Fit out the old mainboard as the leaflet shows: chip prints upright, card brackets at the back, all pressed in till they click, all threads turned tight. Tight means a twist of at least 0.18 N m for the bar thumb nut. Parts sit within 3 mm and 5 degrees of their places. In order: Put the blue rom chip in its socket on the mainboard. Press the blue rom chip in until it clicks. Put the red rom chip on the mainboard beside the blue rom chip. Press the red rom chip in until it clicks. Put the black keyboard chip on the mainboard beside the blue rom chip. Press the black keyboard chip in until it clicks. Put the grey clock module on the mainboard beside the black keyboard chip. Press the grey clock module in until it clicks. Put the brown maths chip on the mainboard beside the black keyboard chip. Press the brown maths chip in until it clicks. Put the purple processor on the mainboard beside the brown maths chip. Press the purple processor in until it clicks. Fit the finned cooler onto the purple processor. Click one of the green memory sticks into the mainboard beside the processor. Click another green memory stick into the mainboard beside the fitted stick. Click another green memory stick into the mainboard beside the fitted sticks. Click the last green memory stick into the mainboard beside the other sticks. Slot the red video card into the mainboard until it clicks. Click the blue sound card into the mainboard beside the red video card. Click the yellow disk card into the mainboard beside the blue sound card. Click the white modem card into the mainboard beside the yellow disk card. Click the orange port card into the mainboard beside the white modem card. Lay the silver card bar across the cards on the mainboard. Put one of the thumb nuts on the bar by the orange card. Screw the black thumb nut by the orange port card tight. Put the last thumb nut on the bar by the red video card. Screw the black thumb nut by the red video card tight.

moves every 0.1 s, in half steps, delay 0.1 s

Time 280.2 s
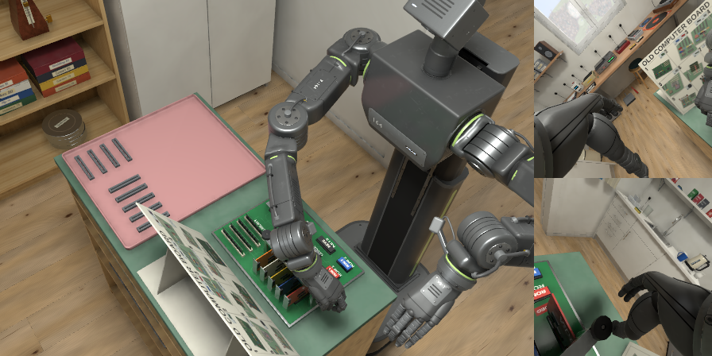C551 R544773387500600500585500447039t507517603i520568606m506569606r492533556l482532550e521722471 L571716351500600500579500561081t513510603i518411604m503410605r489410602l476412586e662692378

R492498536t503491501
R499498530t505492501
Rt508494501
Rt509498500
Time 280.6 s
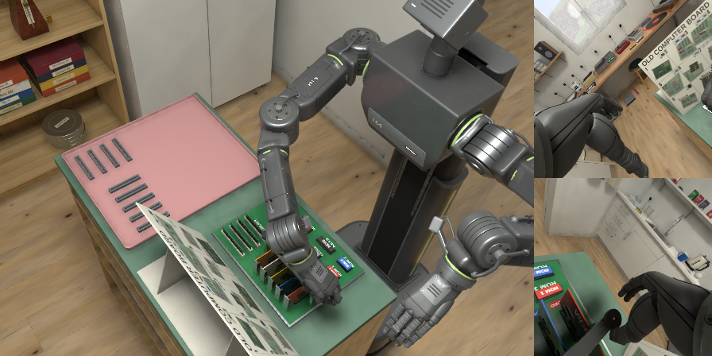C551 R542773391500600500585500447050t508506604i520568606m506569606r492533556l482532550e516722475 L571716351500600500579500561081t513510603i518411604m503410605r489410602l476412586e662692378

Rt508501500
hold
Rt503503500
Rt501504500
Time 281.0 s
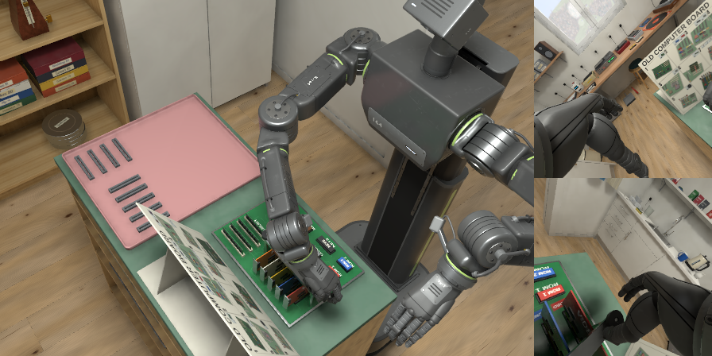C551 R543773391500600500585501447050t515505604i520568606m506569606r492533556l482532550e516722475 L572716351500600500579500561081t513510603i518411604m503410605r489410602l476412586e662692378

R501498504t501505500
R505498512t500505500
R513498523t500506500e485494513
R522498526t500506500e483490515
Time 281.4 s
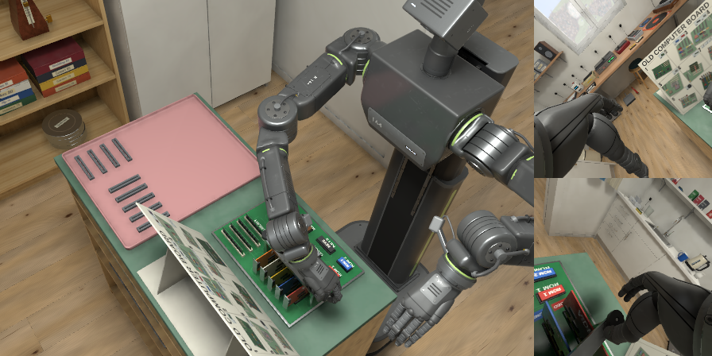C551 R543773392500600500585501447049t513507604i520568606m506569606r492533556l482532550e515722476 L571716351500600500579500561081t513510603i518411604m503410605r489410602l476412586e662692378

R537498518t501507500
R543498500
R542498481t499501500
R532500467t499498500
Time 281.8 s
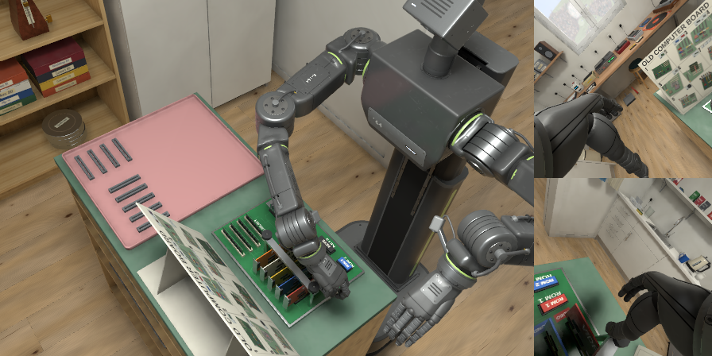C551 R549773393499600500585501447043t514513604i520568606m506569606r492533556l482532550e515721475 L572716351500600500579500561081t513510603i518411604m503410605r489410602l476412586e662692378

R518500457t499497500
R498500462t499498500
R478498474
R464498489
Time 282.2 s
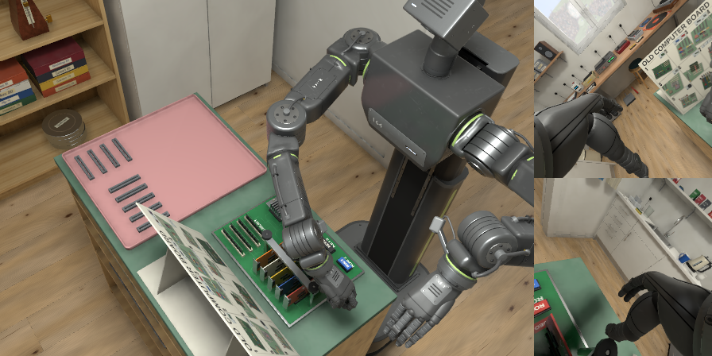C551 R550773386500600501585501447045t513510604i520568606m506569606r492533556l482532550e522722470 L572716351500600500579500561081t513510603i518411604m503410605r489410602l476412586e662692378

R460498500
R461498510
R465500520t499493501
R473500529t500490501
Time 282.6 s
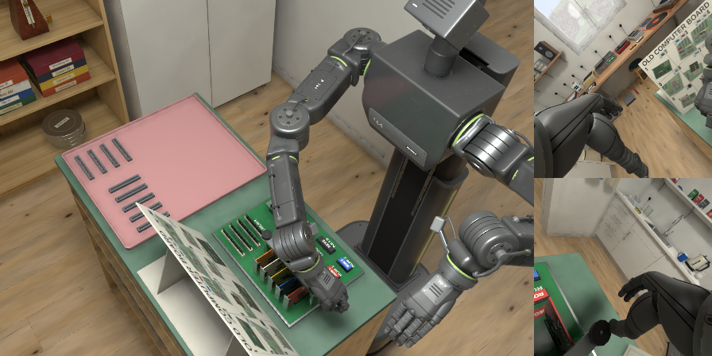C551 R545773386500600500585500447038t510518604i520568606m506569606r492533556l482532550e522722470 L572716350500600500579500561081t513510603i518411604m503410605r489410602l476412586e662692378

R485500537t502488501
R500498540t504489500
R515498535t506492500e474494525
R527498524t507497500e486494512
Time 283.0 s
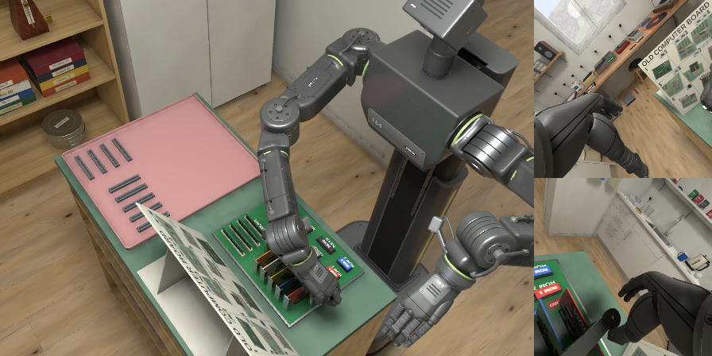C551 R543773391500600500585500447051t510505604i520568606m506569606r492533556l482532550e516722475 L571716351500600500579500561081t513510603i518411604m503410605r489410602l476412586e662692378

R533498513t505500500e497494500
R534500499t503503500e509498492
R529498488t501505500
R521498479t500506501
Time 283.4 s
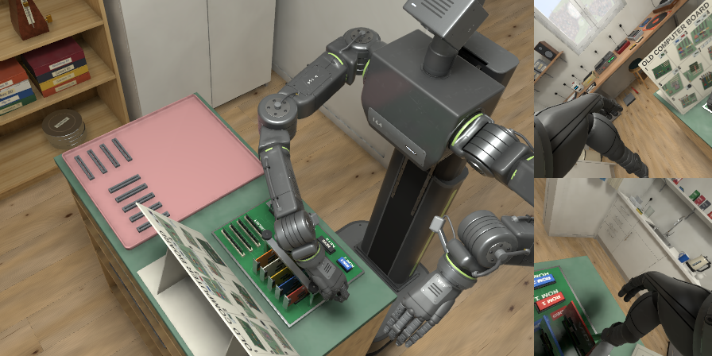C551 R547773392499600500585501447053t517503604i520568606m506569606r492533556l482532550e516721475 L572716351500600500579500561081t513510603i518411604m503410605r489410602l476412586e662692378

R513498473t498508501
R501498470t495509500
R488498474t493508500
R476500481t491505500
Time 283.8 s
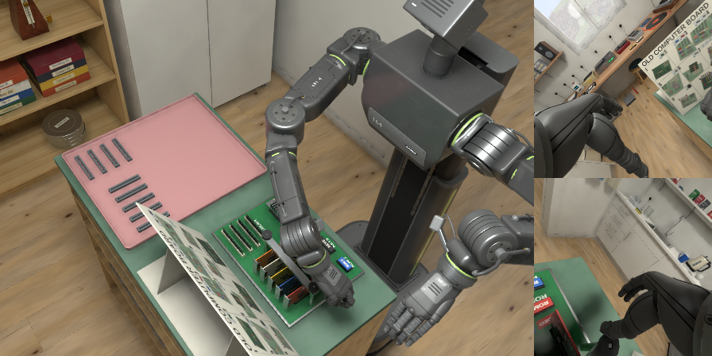C551 R549773387500600501585501447043t519513605i520568606m506569606r492533556l482532550e521722470 L572716351500600500579500561081t513510603i518411604m503410605r489410602l476412586e662692378

R466500492t491500500
R467500508t493497500
R470498521
R478498530t498495500
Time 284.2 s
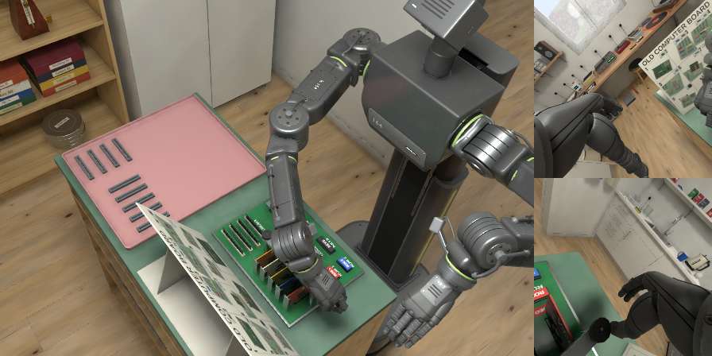C551 R544773386500600500585500447041t508515604i520568606m506569606r492533556l482532550e521722470 L571716351500600500579500561081t513510603i518411604m503410605r489410602l476412586e662692378

R488498535t501494500
R496498532t504493500
Rt506494500
Rt508496500
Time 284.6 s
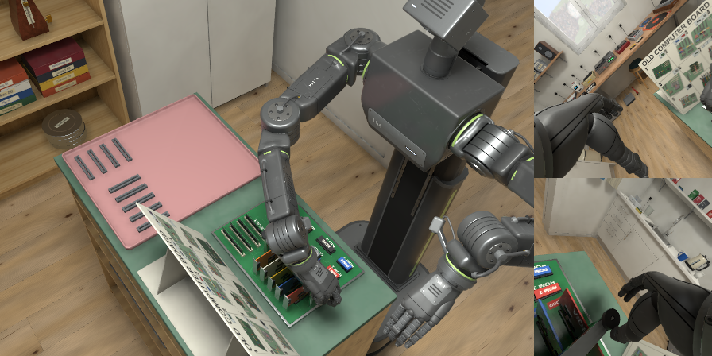C551 R542773390499600500585501447047t506508604i520568606m506569606r492533556l482532550e517722474 L571716351500600500579500561081t513510603i518411604m503410605r489410602l476412586e662692378

Rt508499500
Rt506501500
Rt504502500
Rt502503500
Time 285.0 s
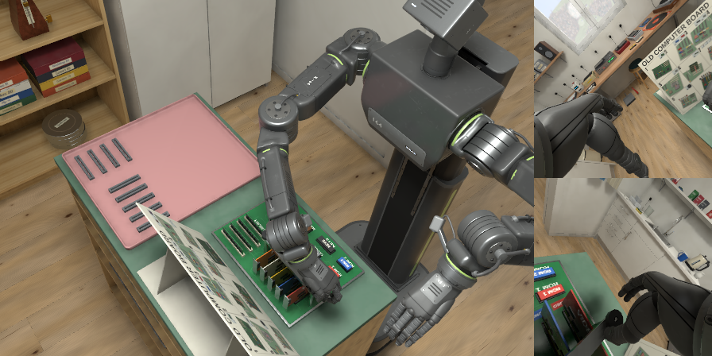C551 R542773391500600500585501447050t514506604i520568606m506569606r492533556l482532550e516722475 L572716351500600500579500561081t513510603i518411604m503410605r489410602l476412586e662692378

Rt501504501
R504498507t501505501
R510498518
R518498527t501506500e482494519
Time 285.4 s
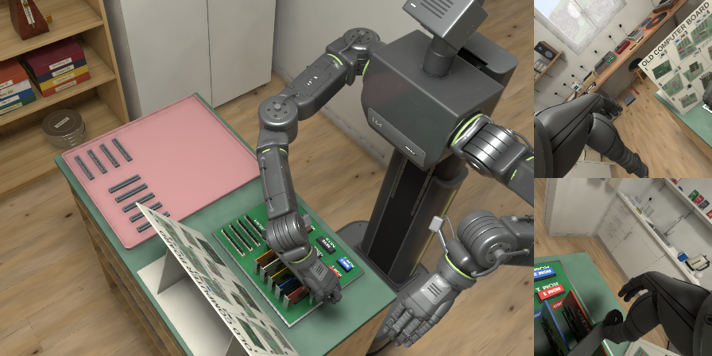C551 R543773391500600500585501447049t514507605i520568606m506569606r492533556l482532550e516722475 L571716351500600500579500561081t513510603i518411604m503410605r489410602l476412586e662692378

R531498523t501506500e486492515
R542498511t501506500e500492500
R543500491t499503500
R539500474t498499500
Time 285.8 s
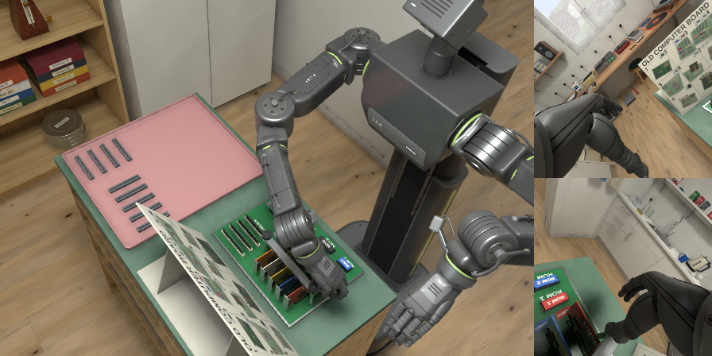C551 R548773393499600500585501447043t514512605i520568606m506569606r492533556l482532550e515721476 L572716351500600500579500561081t513510603i518411604m503410605r489410602l476412586e662692378

R525500462
R507498457t499498500
R487498467
R470498481
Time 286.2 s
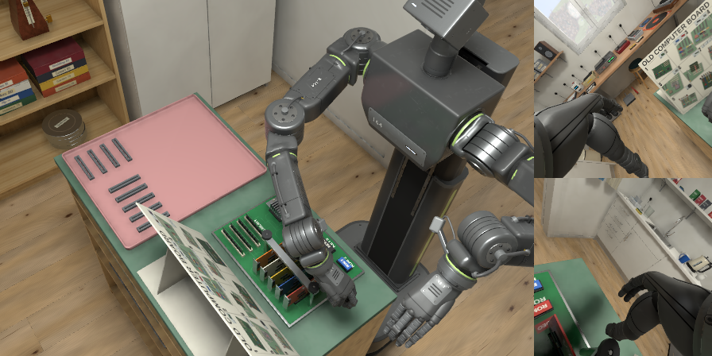C551 R550773387500600501585501447045t513511605i520568606m506569606r492533556l482532550e522722470 L572716351500600500579500561081t513510603i518411604m503410605r489410602l476412586e662692378

R462498496
R461498505
R465498515t499495500
R469500525t499492500
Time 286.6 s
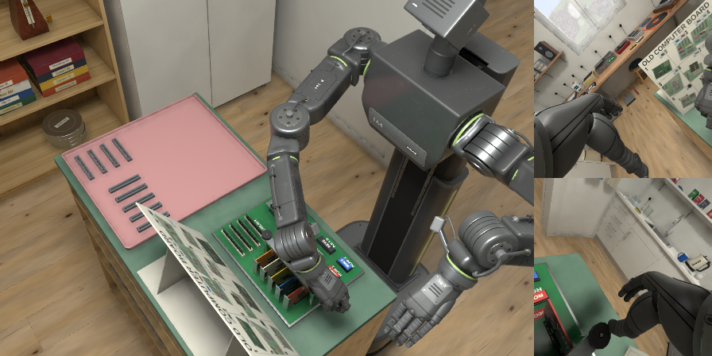C551 R545773386500600500585500447038t512518604i520568606m506569606r492533556l482532550e522722470 L572716351500600500579500561081t513510603i518411604m503410605r489410602l476412586e662692378

R479500534t500489500
R489500539t503488500
R499498533t506488500
Rt508493500
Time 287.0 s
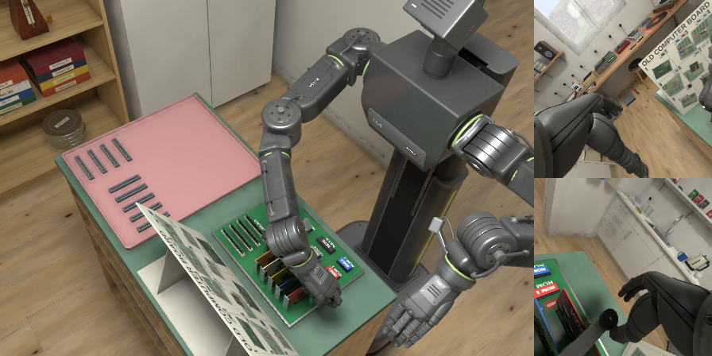C551 R542774390500600500585500447050t509506604i520568606m506569606r492533556l482532550e517722474 L571716351500600500579500561081t513510603i518411604m503410605r489410602l476412586e662692378

Rt507498501
Rt501504501
Rt499506500
Rt498506500
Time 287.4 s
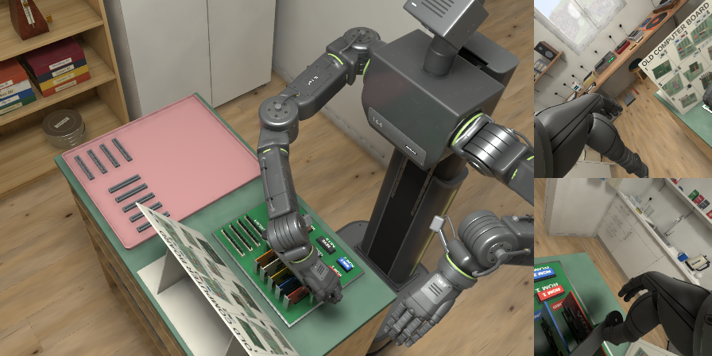C551 R543773391500600500585501447051t515505605i520568606m506569606r492533556l482532550e517722475 L572716351500600500579500561081t513510603i518411604m503410605r489410602l476412586e662692378

R498498504t498501500m500499500
R494498508t499508500i500496499m500495499r500500499e497494503
R486498512t500517499i499492499m500491498r500500497l501501498
R483498515t501525496i499488498m499489497
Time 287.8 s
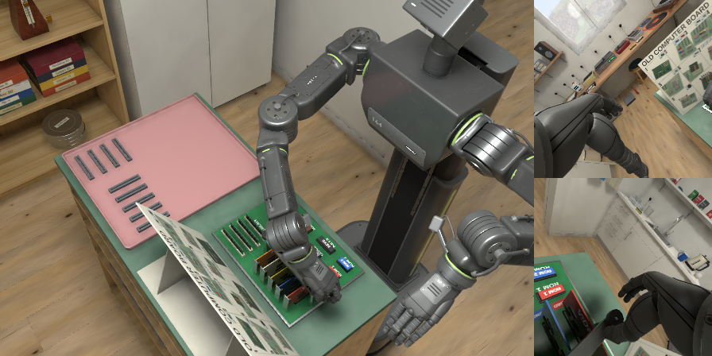C551 R542773391499600500585501447041t514510605i520564605m505563605r492533555l482533549e516722475 L572716351500600500579500561081t513510603i518411604m503410605r489410602l476412586e662692378

R483500515t501527494i499489498m499490497r500500497l501500498
Rt499500500i501504501m500504502r500500502l500500502
Rt498494501r500500502l500500501
Rt498491501l500500502
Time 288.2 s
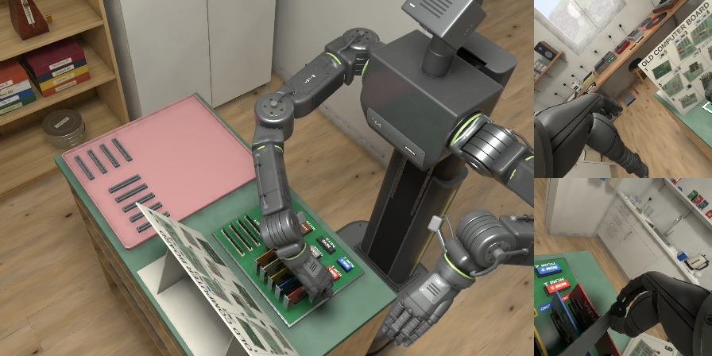C551 R539773393500600500585500447031t513518604i520562605m505561605r492533555l483533549e514722476 L571716351500600500579500561081t513510603i518411604m503410605r489410602l476412586e662692378

Rt499501500i500497500m500497500r500500501
Rt500506500i500494500m500494500
hold
Rt500505500i500494500m500495500
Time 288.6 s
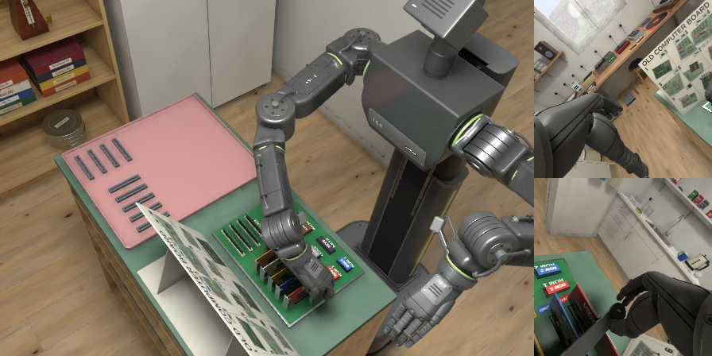C551 R539773393500600500585500447026t512519605i520558606m505558606r492533555l483533550e514722477 L571716351500600500579500561081t513510603i518411604m503410605r489410602l476412586e662692378

Rt500505500i500494500m500494500
Rt500505500i500494500m500494500
Rt501500500i500494500m500494500
Rt501507499i499497499m500497499
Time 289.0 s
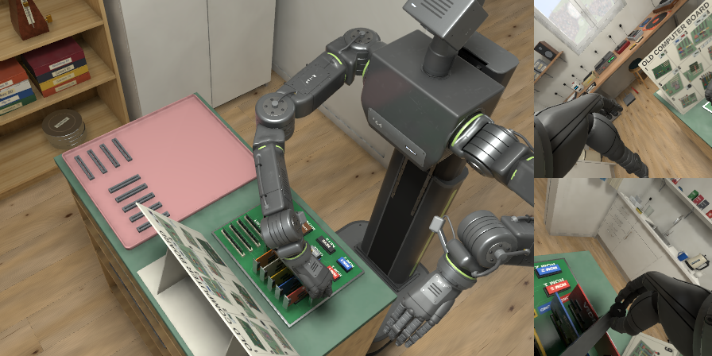C551 R540773393500600500585501447020t512520605i520553606m505552606r492533555l483533550e514722476 L572716351500600500579500561081t513510603i518411604m503410605r489410602l476412586e662692378

Rt502519494i498492497m500493496r500501498l500500499
Rt503530489i498488495m499489494r500500497l500500498
Rt503531487i498486494m499488493
Rt503531488i498484494m500486494r499500498l500500498
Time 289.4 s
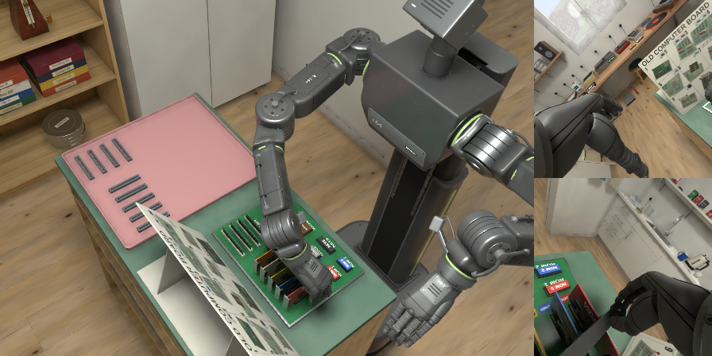C551 R539773393500600500585501447017t512523604i520553605m504551605r492534553l482533548e514722477 L571716351500600500579500561081t513510603i518411604m503410605r489410602l476412586e662692378

Rt504530488m500487494r500500498l501500498
Rr500500498
Rr500500498l500500498
hold
Rr500500498l500500498
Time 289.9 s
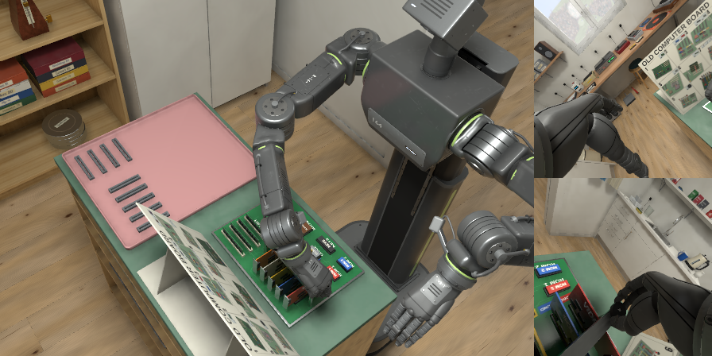C551 R539773393500600500585501447016t512522604i521552605m504551605r492533550l482533545e514722477 L571716351500600500579500561081t513510603i518411604m503410605r489410602l476412586e662692378

R500498503500504500500
R500498503500522500500
R500498503500542500500r500501499l500501499
R500498503497558500500
R500498503497566500500
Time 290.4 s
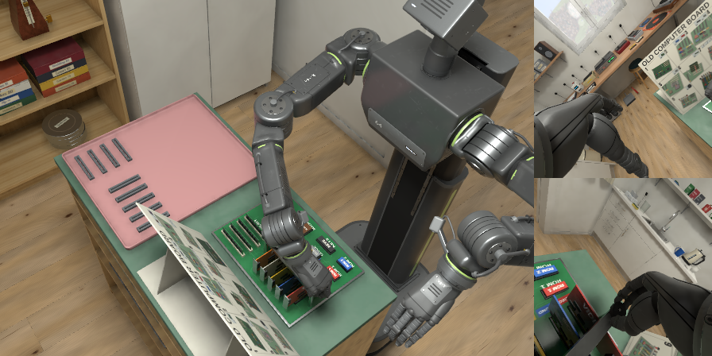C551 R539773393499600501578501437016t511523604i521552605m504551605r492534548l482534544e512720479 L572716351500600500579500561081t513510603i518411604m503410605r489410602l476412586e662692378

R500498503497570500500
R500498503499572498500t507530488r499501499l500501499
R500498503499572498500
R500498503499572498500t509530488i496485494
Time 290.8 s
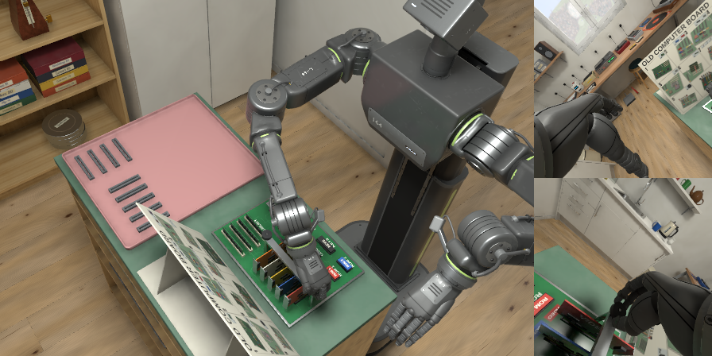C551 R539773393499600500549501413016t509523604i521551605m504551605r492535548l482535543e508714483 L572716351500600500579500561081t513510603i518411604m503410605r489410602l476412586e662692378

R500498503499570498500
R500498503499570498500
R500498503499572498500
R500498503499570498500t510530487r500501500
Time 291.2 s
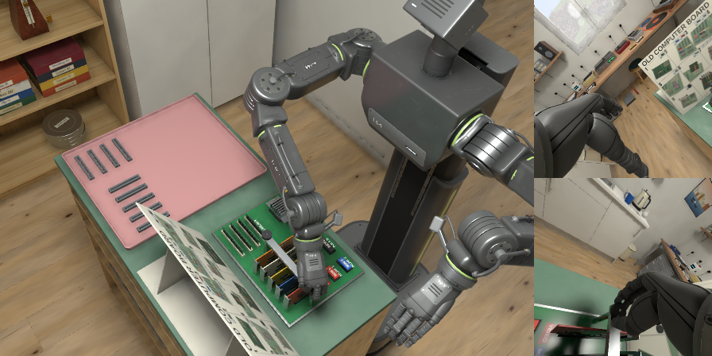C551 R539774393499600500514501401016t509523604i520551605m504551605r491535547l482535543e509706482 L572716351500600500579500561081t513510603i518411604m503410605r489410602l476412586e662692378

R498498501500560500500
R498498501500546500500
R500498503498534501500t512530487m500486493
R500498503498528501500
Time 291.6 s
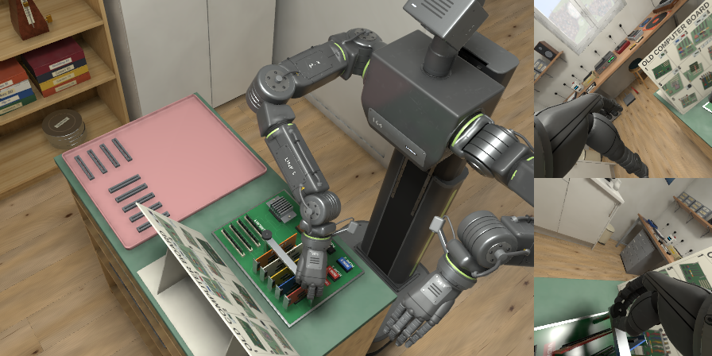C551 R539774393500600501483501401016t508523604i520551605m504552605r491536547l482535543e511704480 L572716351500600500579500561081t513510603i518411604m503410605r489410602l476412586e662692378

R500498503500526500500
R500498503500524500500
R500498503500524500500t513530487i497484493
R500498503500524500500
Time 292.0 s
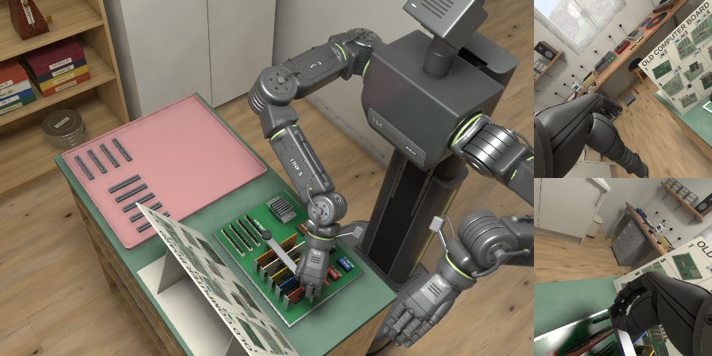C551 R539774393500600500471500404016t508523604i521551605m505552605r491536547l482535543e512704479 L571716351500600500579500561081t513510603i518411604m503410605r489410602l476412586e662692378

R500498503500526500500
R500498503500526500500t514531486
R500498503500526500500
R500498503500524500500
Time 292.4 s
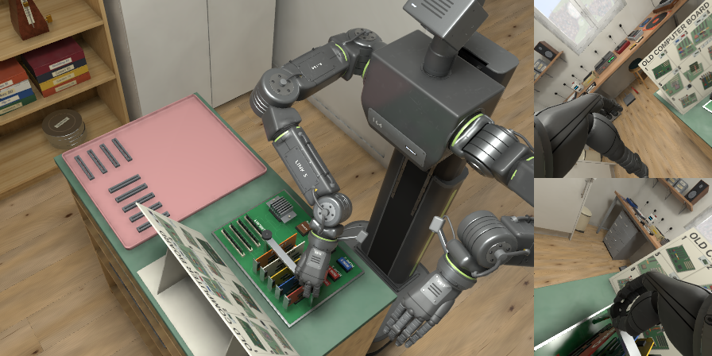C551 R539774393500600500458500409015t508523604i522550605m505552605r491536547l482535543e513705477 L572716351500600500579500561081t513510603i518411604m503410605r489410602l476412586e662692378

R500498503500524500500t516531486i495484493m499485493
R500498503498524501500
R500498503500500500500
hold
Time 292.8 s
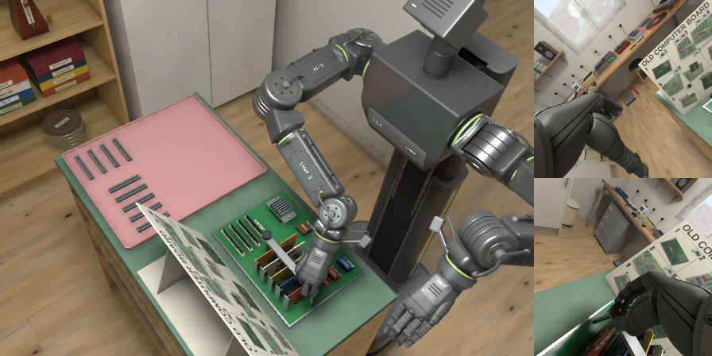C551 R539774393500600500448500415016t509523604i519551605m504551605r491536547l482535543e515705476 L572716351500600500579500561081t513510603i518411604m503410605r489410602l476412586e662692378

Rt516532485i498484493m500486493
hold
hold
Rt514529488i499485494m500488494
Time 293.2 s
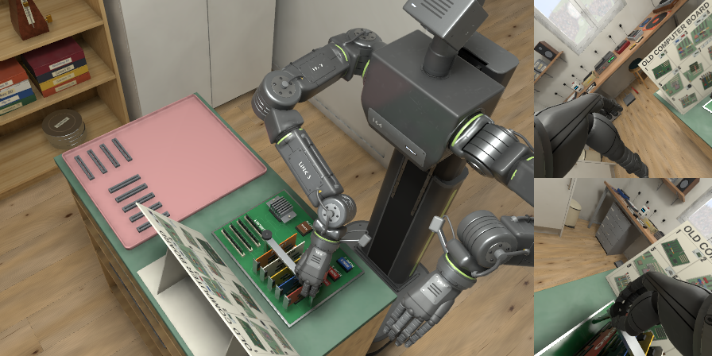C551 R539774393500600500452501412016t510523604i519552605m504551605r491536547l482535543e514705477 L572716351500600500579500561081t513510603i518411604m503410605r489410602l476412586e662692378

Rt507513497i499493498m500494498
Rt500499500i499500500m501500500
Rt500499500i499501500m500501500
Rt501499500i499502500m500502500
Rt501499500i500502500m499502500
Rt501497500i499504500m500504500
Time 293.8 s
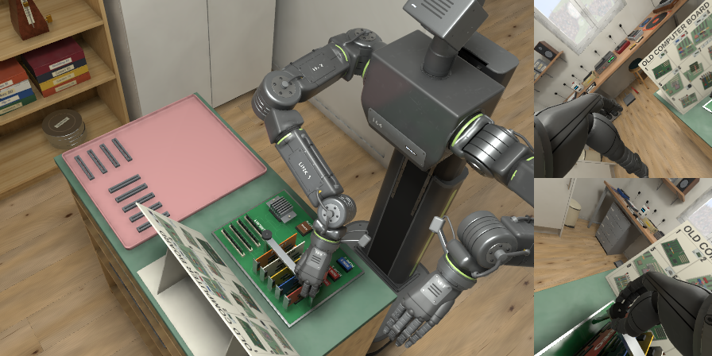C551 R539774393500600501452501412021t509520605i519554606m504553606r491536547l482535543e514705477 L572716351500600500579500561081t513510603i518411604m503410605r489410602l476412586e662692378

Rt503492500i500509500m500509500r500500501l500499503
Ri501509500m501510500r500498505
Rt502496500r500499504l500498505
Rt501500500l500499502
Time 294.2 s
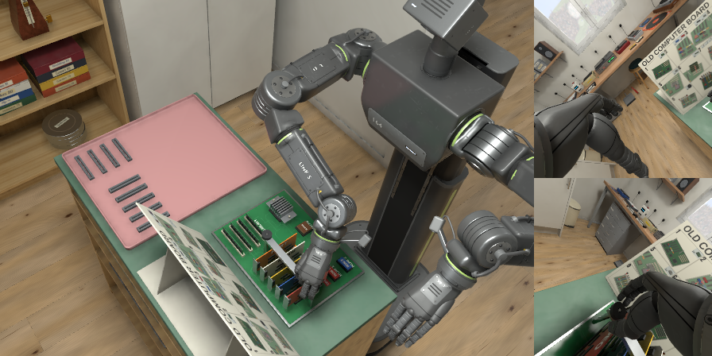C551 R539773393500600501452501412037t512513605i519563606m504563606r492534550l482534545e514705477 L572716351500600500579500561081t513510603i518411604m503410605r489410602l476412586e662692378

Rm501501500r500500502l500500501
Rl501500501
R501490504r500500502
R501480504i500501500m500501500r500500502l501500501
R503466516t500494500i500506500m500506500l500500501
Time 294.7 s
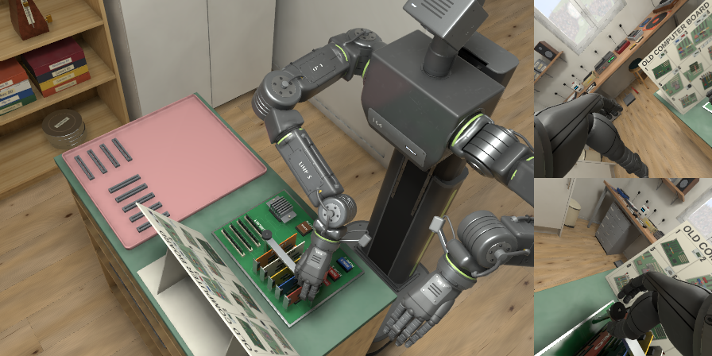C551 R539773393500600501452501412038t512514605i520565606m505565606r492534554l482533548e514705477 L572716351500600500579500561081t513510603i518411604m503410605r489410602l476412586e662692378

R508456533t500489500i500511500m500511500l500500501
R514448562r500500501l500500502e476456537
R520442589e470446550
R524440612r500499501e466444562
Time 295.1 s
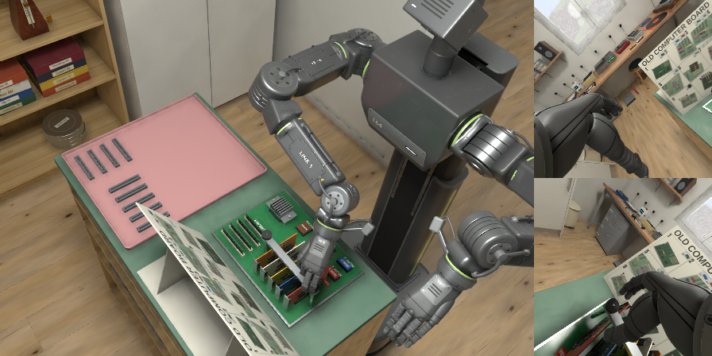C551 R540766400500600500452500412059t512504605i520575606m505575606r492534555l482533550e511699482 L572716351500600500579500561081t513510603i518411604m503410605r489410602l476412586e662692378

R527438625e464444571
R530440628e468446573
R530440625e481428572
R527448612e493426565
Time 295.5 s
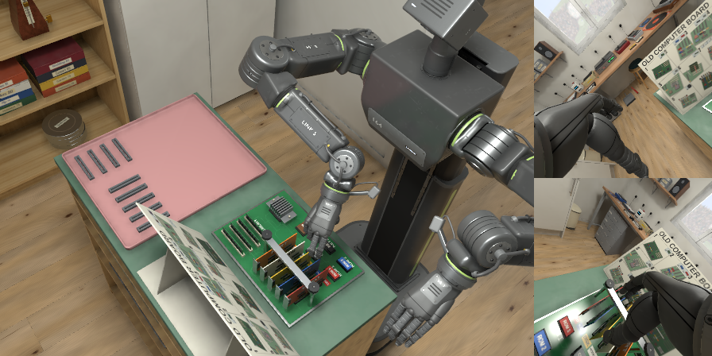C551 R545756419500600499452499412060t512503605i520576606m505576606r492533556l482533550e506690493 L571716351500600500579500561081t513510603i518411604m503410605r489410602l476412586e662692378

R522456595e498436555
R516470566e499460538
Re497480521
hold
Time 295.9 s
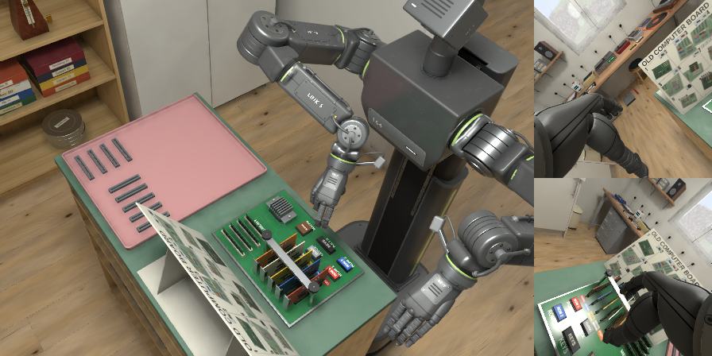C551 R547751430500600500452500412060t512503605i520576606m505576606r492533556l482533550e505682500 L572716351500600500579500561081t513510603i518411604m503410605r489410602l476412586e662692378

R501498507
hold
hold
hold
